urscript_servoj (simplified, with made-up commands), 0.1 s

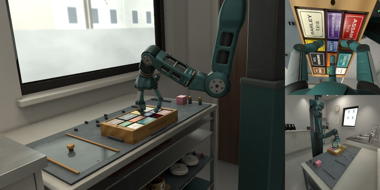R joints -47 2 119 -29 -92 -141, 352 207 80, 1 -1 -100, -100 2 -1, 53, tips 0 -36 153, 30 17 153, -30 17 153. Torso joints 707. Base. Camera -572 655 381, 88 -41 -22, -43 -90 -6
servoj([-0.8118, 0.0422, 2.0854, -0.5080, -1.6067, -2.4680])
rq_move(163)
set_thumb([0.000, -0.036, 0.153])
set_index([0.030, 0.017, 0.153])
set_middle([-0.030, 0.017, 0.153])
set_torso([0.707])
set_base([0.000, 0.000, 0.0000])

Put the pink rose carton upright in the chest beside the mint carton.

servoj([-0.7347, 0.0528, 2.1057, -0.5136, -1.6379, -2.4755])
rq_move(157)
set_thumb([0.000, -0.037, 0.153])
set_index([0.032, 0.019, 0.153])
set_middle([-0.032, 0.018, 0.153])
set_base([0.000, 0.000, 0.0003])
